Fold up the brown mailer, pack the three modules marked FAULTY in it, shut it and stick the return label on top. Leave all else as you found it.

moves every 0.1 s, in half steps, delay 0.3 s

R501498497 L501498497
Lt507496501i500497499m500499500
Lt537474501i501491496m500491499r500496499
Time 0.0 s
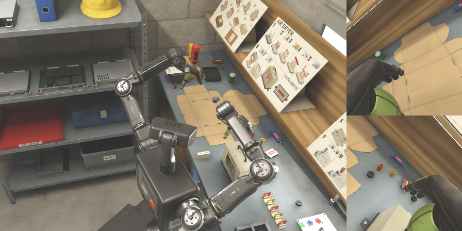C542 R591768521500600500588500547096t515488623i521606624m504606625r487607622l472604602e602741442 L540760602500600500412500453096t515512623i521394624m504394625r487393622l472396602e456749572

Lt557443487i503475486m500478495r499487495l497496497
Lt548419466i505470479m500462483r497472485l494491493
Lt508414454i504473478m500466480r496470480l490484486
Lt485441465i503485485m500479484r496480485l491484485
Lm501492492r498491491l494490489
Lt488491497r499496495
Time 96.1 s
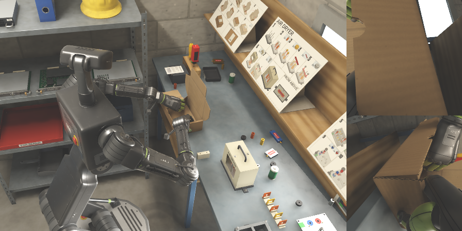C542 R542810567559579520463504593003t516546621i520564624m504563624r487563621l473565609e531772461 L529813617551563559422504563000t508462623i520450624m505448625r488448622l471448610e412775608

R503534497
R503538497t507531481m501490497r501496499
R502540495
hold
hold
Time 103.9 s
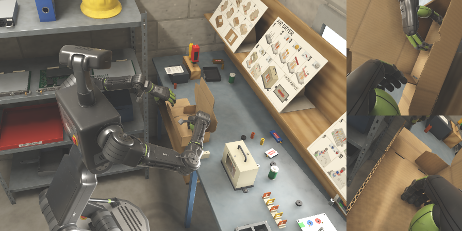C542 R544813567500600501481499598060t515507624i521581625m504583625r488585622l472587609e533766470 L506793601525592529404519522060t515491624i521416626m504416625r487415622l473413609e401774609

Rt500504500i499507500 L454504514473478508500
Rt500505500 L460504514475480507500
Ri499508500 L477504508485488505500
hold
Rm500503501 L503500501
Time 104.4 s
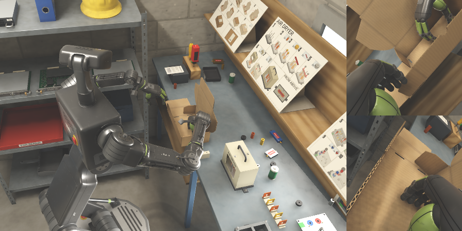C542 R544813567500600501481499598060t515508625i521582626m504584625r488585622l472587609e533766470 L492795604516598508401516497060t515491624i521416626m504416625r487415622l473413609e389770609

Rt500505500i500508500
hold
Rt499505500
Ri499508499 L505502502
Rt499506500
L505502502
Rt499506500i501500500m500502501
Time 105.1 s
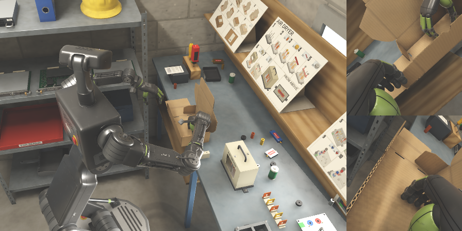C542 R544813566500600502481499598061t515508624i521583626m504585625r488585622l472587609e533766470 L489795605514599502401514490060t515491624i521416626m504416625r487415622l473413609e386769610

R499534492t500508500i501495501m500500501
Rt500512500i500492501m500498501
Rt500515500i500491501 L506518500
Rt500517499m500498500 L513556502500502500500
Rt500518499i500491500 L528570507
Rt501519499i500490500m500497500 L549546518500502500500
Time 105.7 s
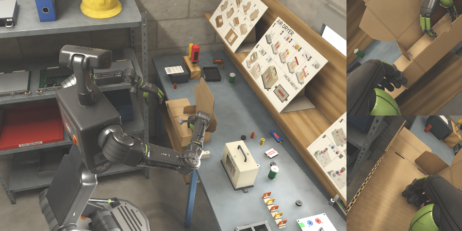C542 R544813567501600501481499598065t515507624i521590625m504583625r488585622l472587609e533766471 L489795605514599502401514490060t515491624i521416626m504416625r487415622l473413609e386769610

L568516522
Rt501517499i500491500m500498500 L580502516
Rt500510500m500501500 L582498496
Rt500505500i500494500 L573496467
Rt500501500i500495500m500502500 L554496442
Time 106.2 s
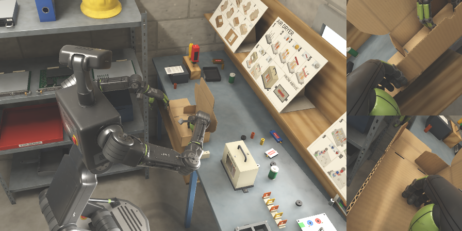C542 R544813567500600501481499598059t515510624i521588625m504581625r488585622l472587609e533766471 L499807609514599501401514492059t515491624i521416626m504416625r487415622l473413609e395776607

Rt500500501i500496500 L525498423
Rt500500501m500502501 L499498422i501498499
Rt500499501i500497501 L480500439
Ri500498501 L478492463499500498500
Rt500498500i500498500 L488476485500500494500i501500500
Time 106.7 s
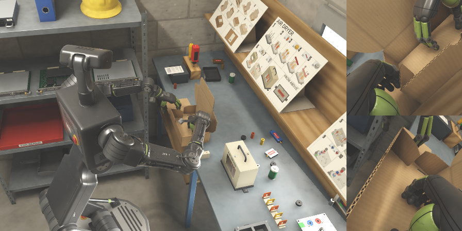C542 R544813567500600501481499598056t516513624i521586625m504582624r488585622l472587609e533766471 L515807599514599502401514492059t515491624i520417626m504416625r487415622l473413609e411781602

L499450503500500489500
Rm500502500 L501422515502500482500i500501501
L501420515501500480500i500501501
Rt500498501 L502456506
hold
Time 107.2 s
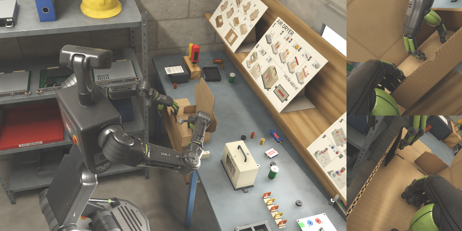C542 R544813567500600501481499598056t516513624i521586625m504582625r488585622l472587609e533766471 L511802590519598502402519491061t515491624i522414625m504416625r487415622l473413609e408783601

L502500499500500500500
hold
hold
hold
hold
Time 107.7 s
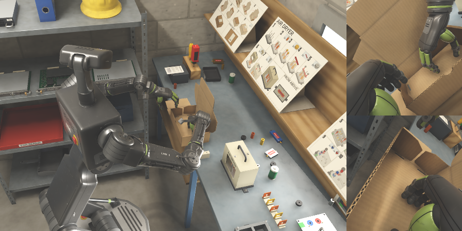C542 R544813567500600501481499598056t515513624i521586625m504582625r488585622l472587609e533766471 L512791592527596502404527492060t515491624i522415626m504416625r487415622l473413609e407780603

Rt500497501
L489508510502498493500
L463520534503496480500
L442528551504494469500
L431532557504492464500
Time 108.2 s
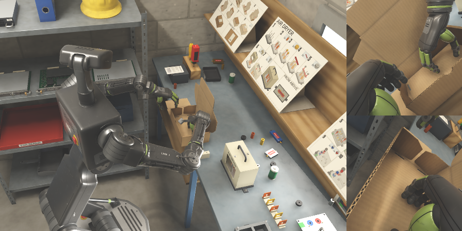C542 R544813567500600501481499598056t516513624i521586625m504582625r488585622l472587609e533766471 L511791592528596503405528492060t515491624i522415626m504416625r487415622l473413609e407780603

L433534556506494464500
L439538554506494464500
L451544552505494466500
L468558546504494469500
L485572541504496471500
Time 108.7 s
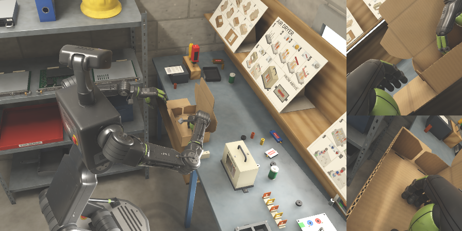C542 R544813567501600501481499598056t515513624i521585625m504582625r488585622l472587609e533765471 L497798605552585508416553489060t515491624i522415626m504416625r487415622l473413609e377779599

L501588538505498473500
L513596536505500473500
L518598532505500473500
L525584527505500477500
L537558521503500486500
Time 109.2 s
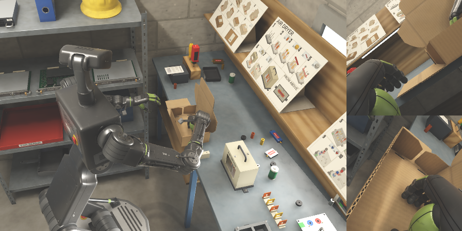C542 R544813567501600501481499598056t515513624i521586625m504583625r488585622l472587609e533765471 L491818619576563513438578489060t515491624i522415626m504416625r487415622l473413609e370781593

L547528519502500493500
L549504518
L541480515
L522454509
L508436505501500502500
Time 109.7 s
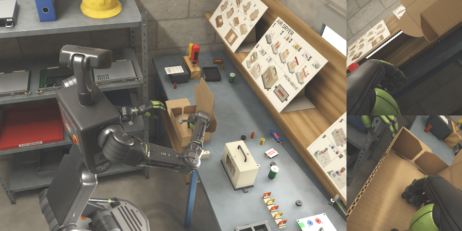C542 R544813567500600501481499598056t515513624i521586625m504583625r488585622l472587609e533765471 L500833626586550514451587492060t515491624i522415626m504416625r487415622l473413609e391790591

L505428502500502506500m500499500
L508426497499504509500
L512430491498506511500
L517432483498510513500
L523434475500512513500i499499499
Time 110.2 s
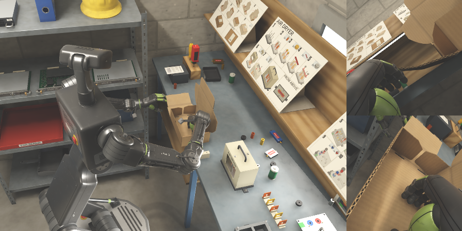C542 R544813567500600501481499598056t515513624i521586625m505583625r488585622l472587609e533765471 L505819628584552514448585492060t515491624i522415626m504417625r487415622l473413609e390787595

L525436470500514513500
L528440465499514515500
L529444458502516516500
L533452445509518518500
L535462443511522519500
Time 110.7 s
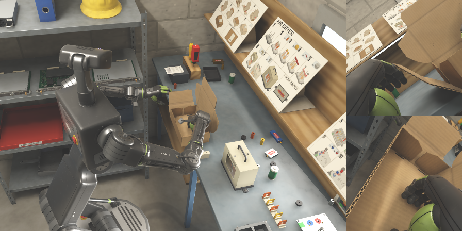C542 R544813567500600501481499598056t515513624i521586625m505583625r488585622l472587609e533765471 L509801622578562505438578497060t515491624i520416625m504416625r487415622l473413609e386775605

L532474452512524517500i501499500
L526484467514526514500
L526490472516528515500i501499500
L528494477518530515500i501499501e564414524
L528498477518530515500
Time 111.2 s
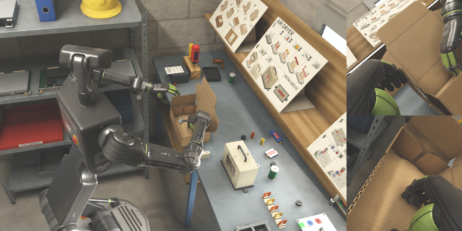C542 R544813567500600501481499598056t515513624i521586625m505583625r488585622l472587609e533765471 L517792609567574497427567516060t515491624i521416625m504416625r487415622l473413609e394757618

L524502479517530517500i501498501
L523504481518530515500
L521510482519530512500i501496500
L517514483520530510500
L516516486520530510500
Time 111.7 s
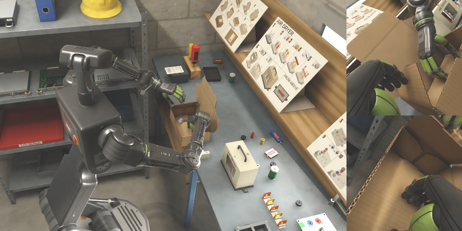C542 R544813567500600501481499598056t515513624i521585625m505582625r488585622l472587609e533766471 L523791603555583493428552546059t515491624i521418626m504416625r487415622l473413609e412734623

L515520488522530509500i500497499
L514520493522528507500
L512522493521528505500i500498500
L511520496523530505500
L507520502522530507500
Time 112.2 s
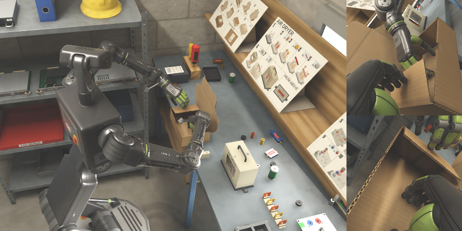C542 R544813567500600501481499598056t515513624i521585625m505582625r488585622l472587609e533766471 L527795601546589496441534573060t515491624i521415625m504416625r487415622l473413609e427725620

L507518508520530508500
L506518511520530508500i501502500e538512482
L505516507515526507500i501503500
L501510504508514505500i501504500
Li501505500
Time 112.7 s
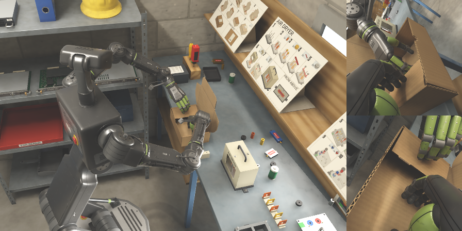C542 R544813567500600501481499598056t516513624i521585625m505583625r488585622l472587609e533766471 L529800602541591501463515592062t515491624i521412625m504416625r487415622l473413609e439723615

hold
Li501506500
L500504500504500499500t500494500i501502500m500505500r500505500l500505500
L503512501508500493500i501501500
L504518505512500485500t500495500m500505500r500505500l499504500
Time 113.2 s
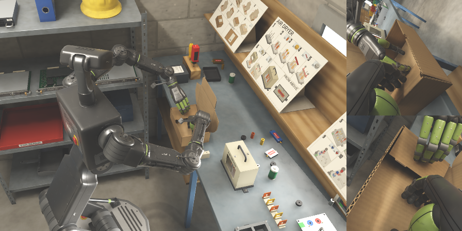C542 R544813567500600501481499598056t516513624i521586625m505583625r488585622l472587609e533766471 L529802603538592503471509595062t515491624i521413625m504416625r487415622l473413609e443725613

L506520506513500483500t500496500m500499500r500505500l499504500
L508520505513500483500t500496500r500505500l500504500
L508520504515500484500r500505500l500504500
L508520504514500484500t500497500r500506500l500504500
L508518504512500485500t499497500r500506500l500504500
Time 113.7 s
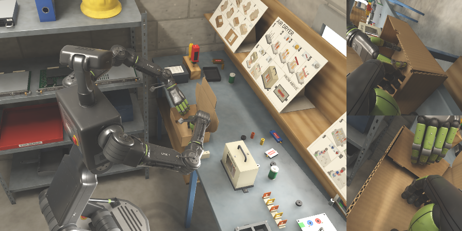C542 R544813567500600501481499598056t515513624i521586625m505583625r488585622l472587609e533766471 L531805604548587510473504596053t515484624i521413625m504418625r488423622l472420609e441727614

L506516506510500488500t499497500r500500499l500504500
L504510505506500494500t500497500r500499500l500505500
L503504503503498497500t500497500l500505500
L501500502t500497500l500505500
Lt500501500i499502500r500495500l500493500
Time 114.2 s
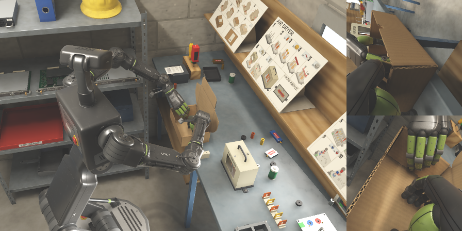C542 R544813567500600501481499598056t515513624i521586625m505583625r488585622l472587609e533766471 L532810605558579518475497597049t515479624i521413625m504417625r487427621l473427609e438731616

Lt501489498i499509501m500504500l500488500
Lt502474492i499518499m500508499
Lt504462484i500525497m500512498r500501499
Li500521496r501504499
Lt503477488i500525494m501512497r501506499l500506500
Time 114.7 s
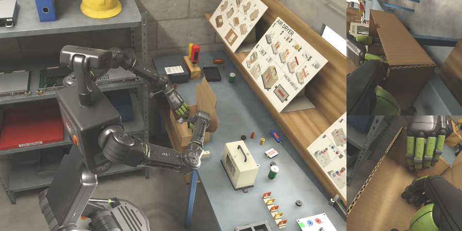C542 R544813567500600501481499598056t516513624i521586625m505583625r488585622l472587609e533766471 L532810605559579519474496596039t516471623i521415625m504419625r487421622l473421610e438731616

Lt503477488i499526494m501513497r500505500
Lt503476487r500505500l500506500
Lt503475487i499522495m500511498r500504500l500504500
Lt503477487m500508498r500505499l500505500
Lt503477487m500508498r500504499l500505500
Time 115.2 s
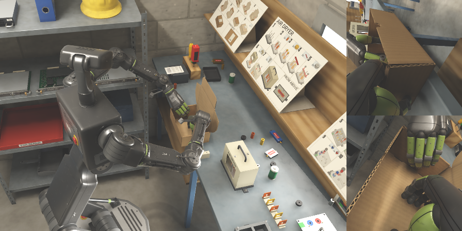C542 R544813567500600501481499598056t516513624i521585625m505582625r488585622l472587609e533766471 L532810606559578519473496596011t517455619i521428624m504430624r488427621l473425609e437732616

L503500490t503476486i500516495m500509497r500504500
L503506490l500503500
L504514492t504475485i500517495m500510497r500503500
L502522493r500503499
L502528493r500504499
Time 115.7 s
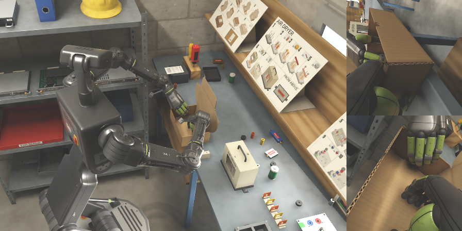C542 R544813568500600501481499598056t516512624i521585625m505583625r488585622l472587609e533766471 L532810606559578520473496596003t516452619i521433624m504433623r488433621l473431609e437732616

L502536493i499518494
L502540493
hold
hold
L504540494
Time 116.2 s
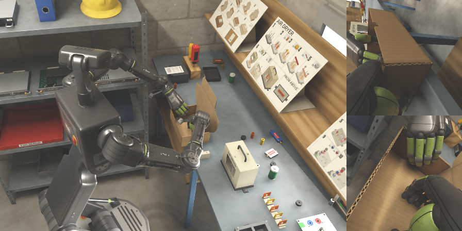C542 R543813567501600501481499598056t514514624i521585625m504584625r488585622l472587609e533766471 L532811606560577519473497596003t515452619i520434624m504434624r487434621l473433609e437733616

hold
R501528491 L502532495
R502518495 L504520499501500502500
R509510501500500500500 L510514505500500500500
R515504507 L519508510502498499500
R527502516 L530508519502494499500
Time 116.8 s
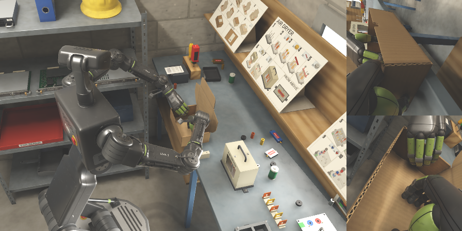C542 R543813567501600501481500598056t514514624i521585625m504584625r488585622l472587609e533766471 L532811606560578519473497596003t515452619i520434624m504434623r487434621l473433609e437734616

R539502524t499498500 L539508526502492499500
R539504524 L540508528l500503499
R533508520 L535508526502494499500
R521514512 L523508517
R510524503
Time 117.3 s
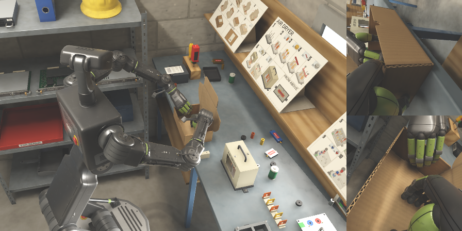C542 R549813571501600501481500598057t516512625i521583625m505584625r488585622l472587609e532764476 L538811610560577520471498596003t515452619i520434624m504433624r487433621l473433609e441735614

R503526497
L503508503501496502500
hold
hold
L502502506t503482491i500511497m500507498r500503499l500501500
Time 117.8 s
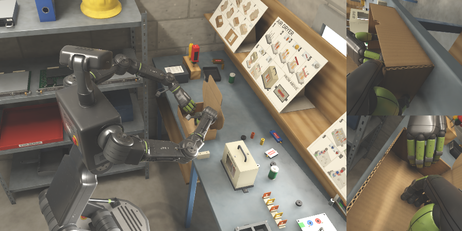C542 R553813575501600501481499598058t517509624i521582625m504583625r488585622l472587609e531762483 L543811613560577521470497595004t515452619i520434624m504433624r487433621l473433609e446738611

L502496506t501496498i500503499m500502499r500501500l500501500
L502490506t500502500i500499500m500499500r500499500l500498500
L504484505t500503500i500497500m500497500r500497500l500496500
L503480503t499510501i500494500m500494500r500494500l500495500
L499480503t499530504i500479500m500484500r500483500l500482500
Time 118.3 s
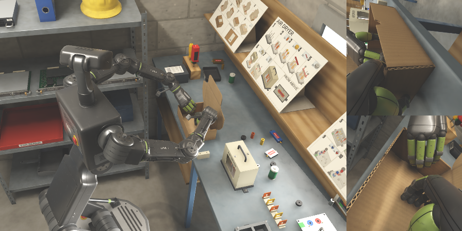C542 R553813575501600501481499598058t517509624i521581625m505583625r488585622l472587609e531762483 L543810613559578522469497595006t515453620i520433625m504432624r487432621l473433609e446737611

L497480499495498504500t500530504i500476500m500479500r500484500l500485500
L497476497491494510500t501523502i500489500m500489500r500491500l500492500
L494472494487490517500t501511501i500503500m500500501r500499500l500497500
L491468493481488524500
L489466493477486525500t500502500i500504500m500503500
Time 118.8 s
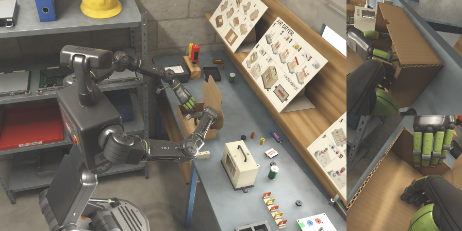C542 R554813575501600501481499598059t518508624i521581625m505583625r488585622l472587609e531762483 L542805614557579521467498594057t514482624i521409625m504412625r487414622l473415609e445734611

L489466493477486525500t500501500
L490466495479486525500
L492468495479486525500
L492472496478484523500e511502494
L494474502477482519500e505508496
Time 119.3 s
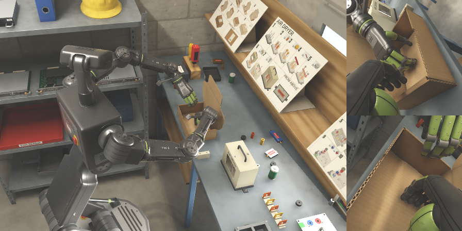C542 R554813575501600501481499598059t518508624i521581625m505583625r488585622l472587609e531762483 L539797612536593510455508589059t515490624i520415625m504416625r487415622l473413609e448726610

L496482508479478514500e500506500
L500488511481474507500
L501492515482472502500
L502494518483470500500
L505494519482468498500
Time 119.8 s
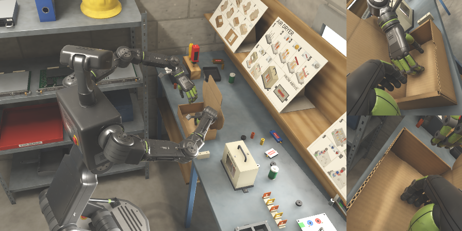C542 R554813575501600501481499598059t518508624i521581625m505583625r488585622l472587609e531762483 L536790612520598495438516577060t515490624i520415625m504416625r487415622l473413609e450725608

R503526490 L504496518482468498500
L504496518482470498500
L504494518482470498500
L506494517483468500500
L506494517483468500500
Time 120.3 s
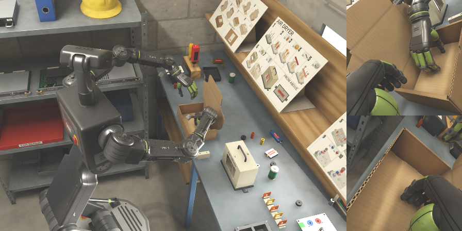C542 R554813575501600501481499598059t518508624i521581625m505583625r488585622l472587609e531762483 L537789617524596484419528552060t515490624i520415625m504416625r487415622l473413609e444726612

L504496518482468498500
L504496518482468498500
L504494518483468500500
L506494517483470500500
L504496516483470500500
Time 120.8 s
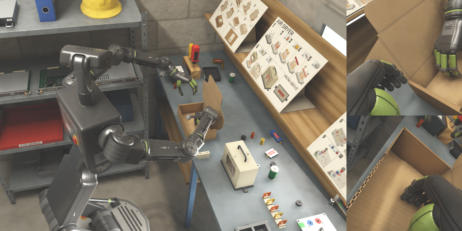C542 R554813575501600501481499598059t518508624i521581625m505583625r488585622l472587609e531762483 L538788622531592476409536519060t515490624i520415625m504416625r487415622l473413609e438727616

L504496516484468497500
L505494515484468497500
L508496516483468500500
L523498515482470498500
L536502512485474493500
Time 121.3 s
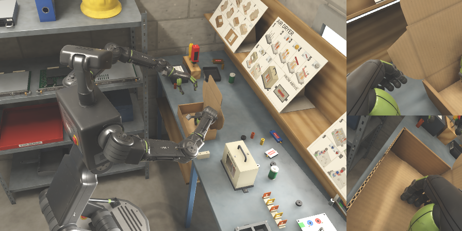C542 R554813575501600501481499598059t518508624i521581625m505583625r488585622l472587609e531762483 L539786627540587472409538485060t515490624i520415625m504416625r487415622l473413609e433726618

L527502505492484495500
L511500500
hold
hold
hold
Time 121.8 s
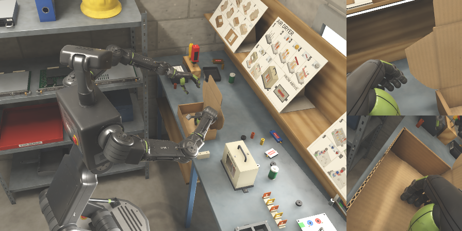C542 R554813575501600501481499598059t518508624i522581625m505583625r488585622l472587609e531762483 L545786630549582470416537461060t515490624i520415625m504416625r487415622l473413609e435729617

hold
L501498497
L501498496
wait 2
L537504495494490496500
L569510490490482489500
L554512468491486493500
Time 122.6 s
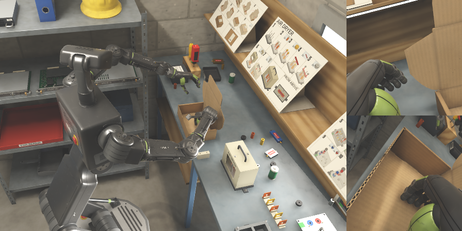C542 R554813575501600501481499598059t518508624i522581625m505583625r488585622l472587609e531762483 L545786630550582471416537461060t515490624i520415625m504416625r487415622l473413609e435728617

L514508457497494497500
L472502459
L444502467504500499500i501501500
L444506456515502495500
L458508447528502490500i502502501
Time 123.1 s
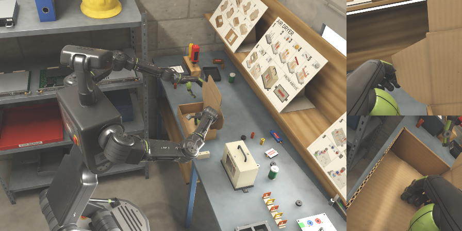C542 R554813575501600501481499598059t518508624i522582625m505583625r488585622l472587609e531762483 L554788624557577472422539451060t515490624i520414625m504416625r487415622l473413609e440735614

L477504442534500488500i502502501
L497500444536498487500
L516496445535496485500i501503500e507548485
L534496447533496484500e532542478
L550498450532496482500
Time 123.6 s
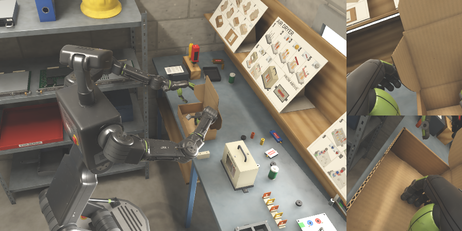C542 R554813575501600501481499598059t518508624i521581625m504583625r488585622l472587609e531762483 L542789613562577489426554459060t515490624i521415626m504416625r487415622l473413609e423745619

L560504455532494482500i502500500
L567512467528492484500i502498500
L569516479522494486500
R501526491 L547514489514496491500i501497500
L517506494
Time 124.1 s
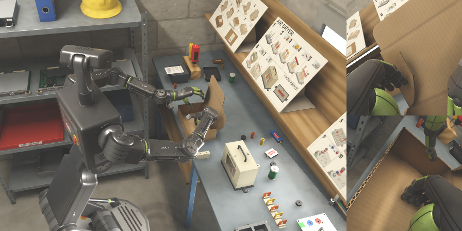C542 R554813575501600501481499598059t518508624i521582625m504583625r488585622l472587609e531762483 L554789603573566515438574475058t515490624i521419625m504416625r487415622l473413609e431758612

L477494500500502511500i500496500e484472525
L443486506496506525500
L424480513495508534500i500496500
L421480511496510536500
L430484506498508537500i500498500
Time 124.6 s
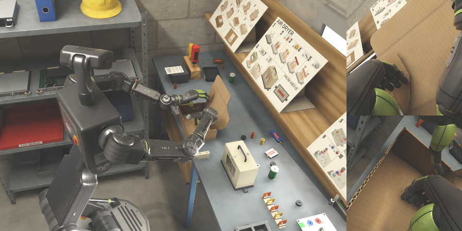C542 R554813575501600501481499598059t518508624i521582625m504584625r488585622l472587609e531762483 L558789602573565521439576480059t515490624i522417625m504416625r487415622l473413609e438762607

L441488502503508537500
L456492501507508538500e493406517
L468494501511508536500i499502500e509408507
Re499506496 L476494498513508536500
L477496495513508536500
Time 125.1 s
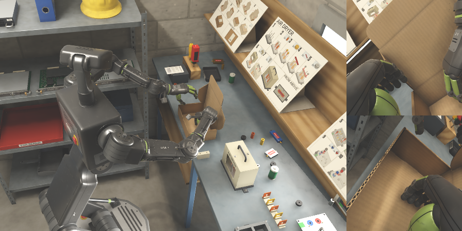C542 R554813575501600501481499598059t518508624i521582625m504583625r488585622l472587609e531762483 L538786604550585516416553484061t515490624i522414625m504416625r487415622l473413609e426741619

L480494499512508534500
L478500497512508534500
L478496497512508534500
L480496497512508534500e523458481
L480498497514508533500e520474484
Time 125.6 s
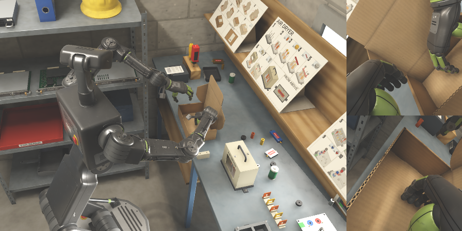C542 R554813575501600501481499598059t518508624i521582625m504583625r488585622l472587609e531761483 L530786604522595524403524496060t515490624i521415625m504416625r487415622l473413609e431718618

L480500497512506532500e522480484
L489498498507504519500
hold
hold
hold
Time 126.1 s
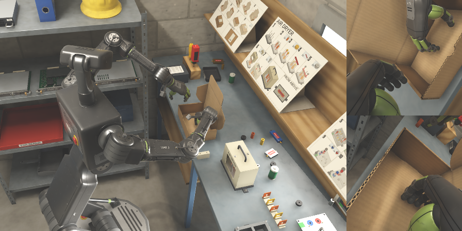C542 R554813575501600501481499598059t518508624i521582625m504583625r488585622l472587609e531761483 L524785604496594534400494503060t515490624i521415625m504416625r487415622l473413609e437707613

R494488479499508492500 L507500495500506500500
R487448464501518485500t497501500i500503500m500502500r500501500l500501500 L512502493500514500500
R483410464507524485500t499498500i500502500m500502500r500502500 L517502489501524497500
R483398466510526488500i500502500l501501500 L520500484501532496500
R490420461510528492500 L520502484499534496500
R499446456510530498500t500499500 L525506487499536496500
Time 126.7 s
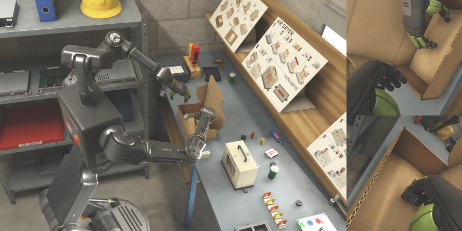C542 R553809572506600500488501599059t515510624i521584625m504584625r487585622l472588609e534761475 L525786604496594535401493509060t515490624i521415625m504416625r487415622l473413609e438707613

R508472450510532503500 L528508488501536496500
R513488447508534504500 L528506488501536496500
R514492444508536505500 L527506486501538496500
R511492447510534505500 L525506487501538496500
R512492455512532504500 L525504487501536496500
